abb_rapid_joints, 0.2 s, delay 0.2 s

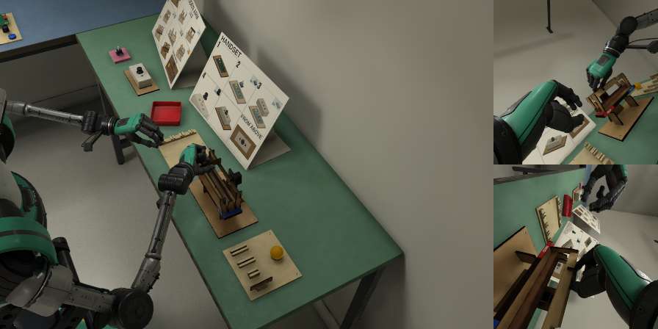R joints 41 21 -45 99 35 -43 -58, 591 30 161, 84 4 -54, 0 100 6, 7, tips 14 31 124, 15 62 125, 7 45 68, -10 41 62, -22 40 56. L joints 0 68 -23 115 30 17 27, 486 186 158, 64 -53 -56, -42 37 -83, 14, tips 15 -32 124, 24 -61 126, 7 -62 126, -10 -41 66, -21 -39 59. Torso joints 326. Base. Camera 183 -857 1266, 35 56 -75, 87 -49 4
T_ROB_R: MoveAbsJ [40.9,21.3,-45.3,98.9,35.0,-43.2,-58.1], vmax, fine, tool0;
T_ROB_R: g_MoveTo 6.7;
T_ROB_R: Set_thumb [14.4,31.5,124.0];
T_ROB_R: Set_index [15.4,61.9,125.5];
T_ROB_R: Set_middle [6.7,44.5,68.5];
T_ROB_R: Set_ring [-9.7,41.3,61.6];
T_ROB_R: Set_little [-21.5,40.4,55.6];
T_ROB_L: MoveAbsJ [-0.1,67.6,-22.8,114.9,30.4,16.7,26.6], vmax, fine, tool0;
T_ROB_L: g_MoveTo 14.1;
T_ROB_L: Set_thumb [15.2,-32.3,124.1];
T_ROB_L: Set_index [23.5,-61.2,125.8];
T_ROB_L: Set_middle [6.6,-61.6,125.5];
T_ROB_L: Set_ring [-9.8,-40.7,65.6];
T_ROB_L: Set_little [-21.3,-38.7,59.5];
Set_torso [325.9];
Set_base [0.0,0.0,0.0];

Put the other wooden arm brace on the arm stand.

T_ROB_R: MoveAbsJ [41.0,22.0,-44.9,100.9,35.0,-44.7,-57.2], vmax, fine, tool0;
T_ROB_R: g_MoveTo 7.4;
T_ROB_R: Set_thumb [14.5,31.1,124.0];
T_ROB_R: Set_index [15.3,62.2,125.5];
T_ROB_R: Set_middle [5.7,44.5,71.0];
T_ROB_R: Set_ring [-9.7,41.2,64.8];
T_ROB_R: Set_little [-21.6,40.3,58.8];
T_ROB_L: MoveAbsJ [-0.2,67.6,-22.8,114.9,30.4,16.7,26.6], vmax, fine, tool0;
T_ROB_L: g_MoveTo 14.3;
T_ROB_L: Set_thumb [15.2,-32.2,124.1];
T_ROB_L: Set_ring [-9.9,-40.6,64.9];
T_ROB_L: Set_little [-20.6,-38.9,58.8];
Set_base [0.0,-0.1,0.0];
